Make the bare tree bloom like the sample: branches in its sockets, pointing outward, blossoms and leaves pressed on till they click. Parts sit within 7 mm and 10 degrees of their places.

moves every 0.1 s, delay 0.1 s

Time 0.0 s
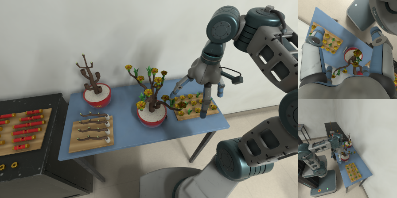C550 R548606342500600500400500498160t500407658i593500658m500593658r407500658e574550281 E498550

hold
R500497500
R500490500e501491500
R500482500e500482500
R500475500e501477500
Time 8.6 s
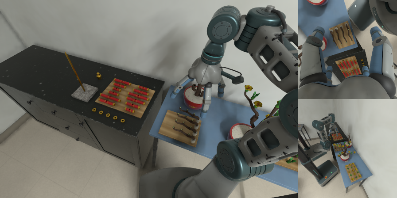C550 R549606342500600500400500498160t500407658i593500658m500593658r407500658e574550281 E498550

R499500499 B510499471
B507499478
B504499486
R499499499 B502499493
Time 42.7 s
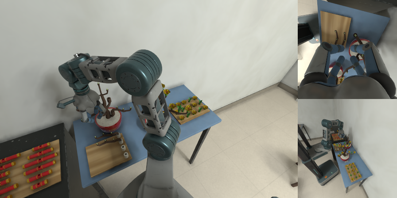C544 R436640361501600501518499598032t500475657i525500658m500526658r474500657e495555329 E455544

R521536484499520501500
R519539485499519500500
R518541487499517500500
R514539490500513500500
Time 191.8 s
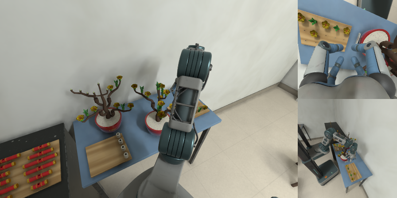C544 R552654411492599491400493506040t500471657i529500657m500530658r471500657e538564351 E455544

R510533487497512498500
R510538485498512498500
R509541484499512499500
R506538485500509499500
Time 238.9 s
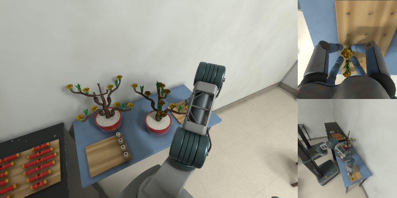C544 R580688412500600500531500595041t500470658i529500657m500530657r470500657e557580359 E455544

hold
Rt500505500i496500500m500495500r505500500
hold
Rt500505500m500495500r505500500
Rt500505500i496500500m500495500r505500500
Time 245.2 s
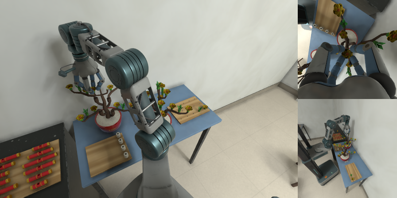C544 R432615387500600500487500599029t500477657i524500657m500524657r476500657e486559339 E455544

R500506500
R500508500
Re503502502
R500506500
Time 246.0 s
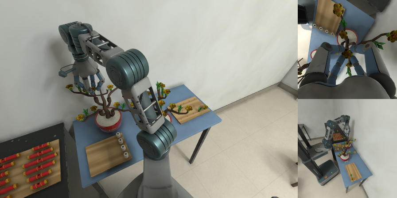C544 R433616387500600500487500599029t500477657i524500657m500524657r476500657e486559340 E455544

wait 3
R500501500t500506498i492500497m500491497r508500497
Rt500502499i497500499m500497499r503500499
Rt500499500i501500500m500501500r499500500
Rt500497500i503500500m500503500r497500500
Rt500495500i505500500m500505500r495500500
hold
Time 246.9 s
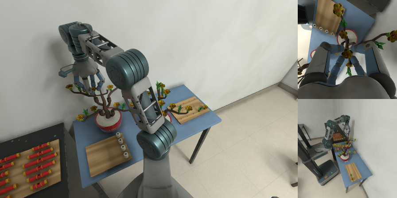C544 R432616387500600500487500599034t500474658i527500657m500527658r474500657e486559340 E455544

Rt500497500i501500500m500502500
Ri501500500m500501500
R500498500t500499500r499500500
R501488499503501503500
R503478500505500506500
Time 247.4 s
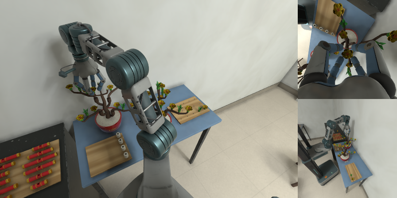C544 R432616387500600500487500599041t500470658i530500657m500530658r470500658e486559340 E455544

R514472503508499509500
R524473508511497511500i500500501
R532479509513496512500
R534485509513496511500
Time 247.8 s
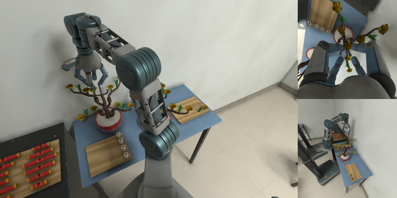C544 R437606389488599511487487598041t500470658i530500657m500530658r470500658e497555333 E455544

R538489512512495506500
R544489515510494502500
R549490517508494499500
R552491518506494497500
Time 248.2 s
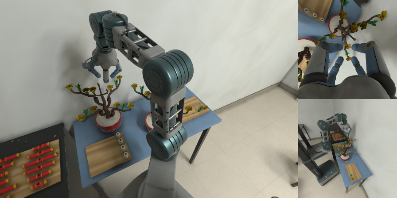C544 R453600394477594527481469593041t500470658i530500658m500530658r470500658e515552323 E455544

R551494517506493495500
R551498517505493493500
R552501516504493492500
R552504515503493492500
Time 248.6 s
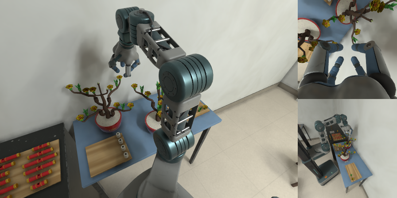C544 R475597401480592533470462588041t500470658i530500658m500530658r470500658e523552318 E455544

R552507514502492492500
R552509514501492491500
R551512514500492491500
R550514513499492491500
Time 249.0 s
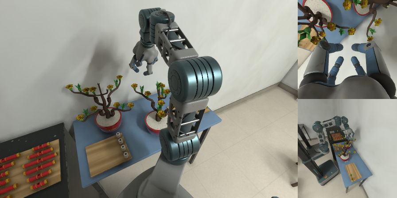C544 R497600407487593534456464582041t500470658i530500658m500530658r470500658e527552318 E455544

R551517512498492491500
R550518511497492492500
R549520511496491493500
R549522511496491493500
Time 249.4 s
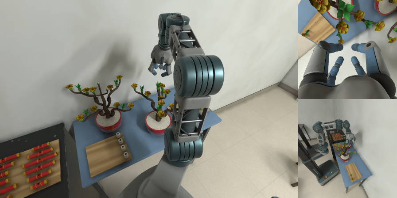C544 R519607412494595530442472577041t500470658i530500658m500530658r470500658e530553322 E455544

R548524510496491493500
R547525509495491494500
R546527509494491495500
R545529509494491495500
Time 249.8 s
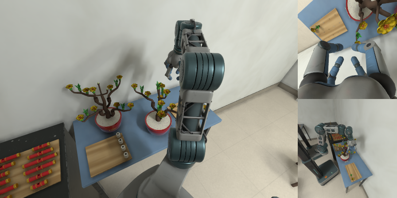C544 R540617416499597522430483569041t500470658i530500658m500530658r470500658e535554330 E455544

R544531508494491496500
R543532508494491497500t500501500m500499500r501500500
R543534507494491498500
R541535507494490499500
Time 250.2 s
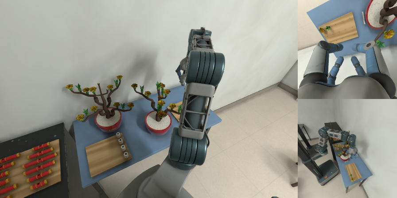C544 R559630419501599513420493560041t500470658i530500658m500530658r470500658e542560341 E455544

R539536506495491499500
R538538505495491500500
R537539505496492500500
R537540505496492500500
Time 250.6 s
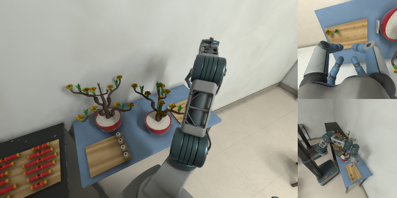C544 R576645421501600504413498549039t500471658i530500658m500529658r471500658e551569352 E455544

R536541504497492500500
R535541504499492500500
R534541504501493499500
R532540504501494499500
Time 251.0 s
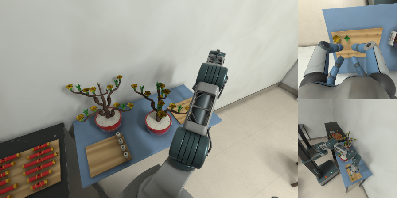C544 R591663423499600499408500538039t500471658i530500658m500529658r471500658e561583360 E455544

R525536503501496499500
R517530503501497500500
R509517502
R503506501
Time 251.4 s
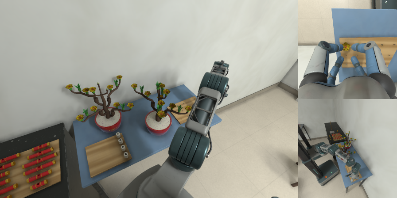C544 R602678424499600500405500531039t500471658i530500658m500529658r471500658e567595363 E455544

R500500501500500499500
hold
hold
R500506500
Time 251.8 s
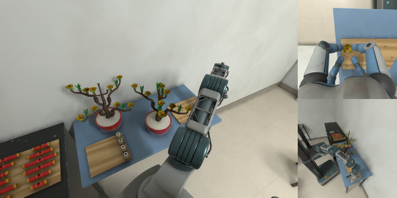C544 R603680424500600500405500531039t500471658i530500658m500529658r471500658e568597364 E455544

R500511500
R499515501
R499515501
R500514500
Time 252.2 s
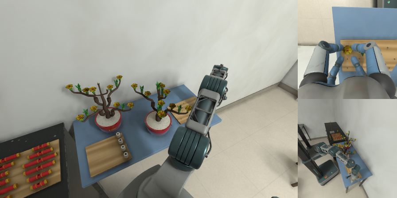C544 R603684424500600500405500531039t500471658i530500658m500529658r471500658e568599364 E455544

R500512499
R500507500
hold
hold
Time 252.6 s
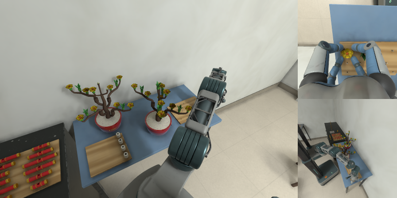C544 R603689424500600500405500531039t500471658i530500658m500529658r471500658e568601365 E455544

Rt500505500i494500500m500495500r505500500
hold
Rt500505500i494500500m500495500r505500500
Rt500505500i494500500r505500500
